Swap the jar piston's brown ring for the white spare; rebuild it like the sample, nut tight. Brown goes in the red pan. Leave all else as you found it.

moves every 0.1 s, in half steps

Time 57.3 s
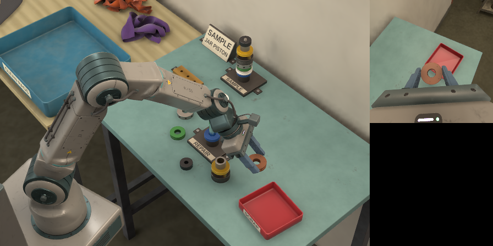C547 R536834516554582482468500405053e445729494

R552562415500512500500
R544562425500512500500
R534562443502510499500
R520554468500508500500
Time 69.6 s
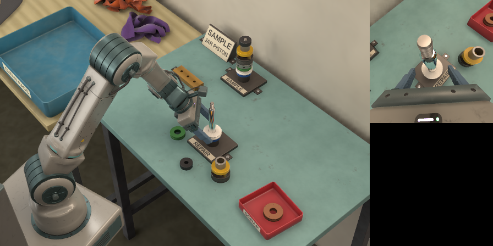C547 R503852567557582496492500400084e448735518

R408498530500490500500
R397504542500490500500
R404512544500490500500
R433522535500492500500e499512530
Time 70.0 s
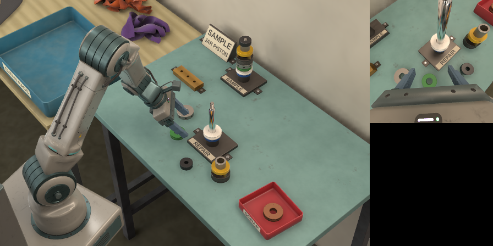C547 R482853575558582500500500400084e442733524

R461530522500494500500
R486528509
R494522502
hold
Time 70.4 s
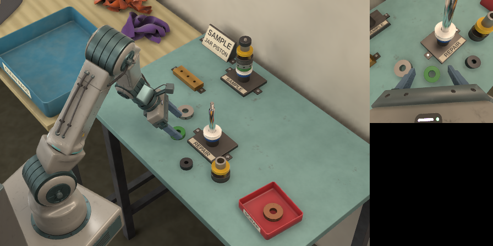C547 R479858576558582501501500400084e444736528

R500504500
hold
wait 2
R500512500
R500524500
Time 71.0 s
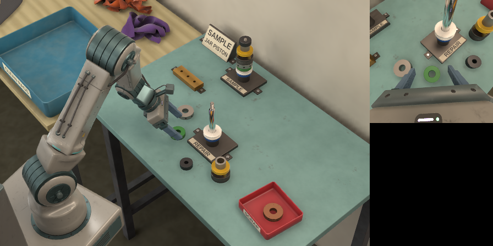C547 R479859577558582501501500400084e445737528

R500532500
R500528500
R500516500
R500506500
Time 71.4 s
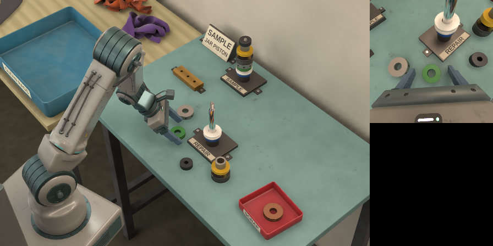C547 R479864577558582501501500400084e448740531

hold
R500500500501500502460
R500500500501500502460
R500500500500500500460
